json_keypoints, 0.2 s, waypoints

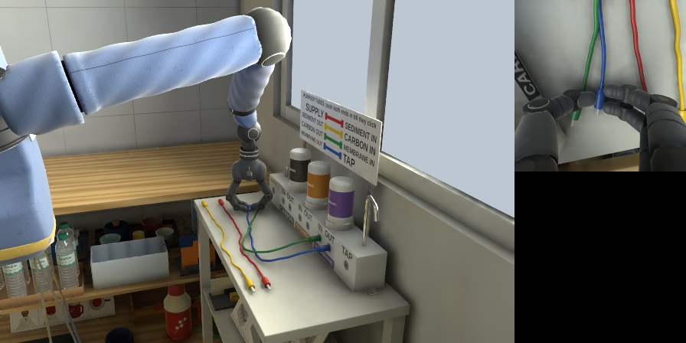R 768 81 7, -1 0 -100, -86 51 1, 9, tips 0 -17 159, 15 14 160, -15 15 161. Base. Camera 111 -1188 641, 45 83 -33, 88 -48 0
{"arm": {"points": [769.1, 81.3, 127.4, 781.0, 74.0, 7.3, 755.8, 88.9, 7.5], "thumb": [0.0, -17.1, 159.0], "index": [15.2, 14.3, 160.2], "middle": [-15.2, 14.9, 160.6]}, "base": [0.0, 0.0, 0.000]}

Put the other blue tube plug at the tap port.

{"arm": {"points": [769.2, 81.3, 126.9, 779.8, 74.7, 6.9, 757.0, 88.2, 7.0], "thumb": [0.0, -16.5, 158.8], "index": [15.2, 10.5, 160.0], "middle": [-15.2, 12.1, 160.3]}, "base": [0.1, 0.0, 0.000]}
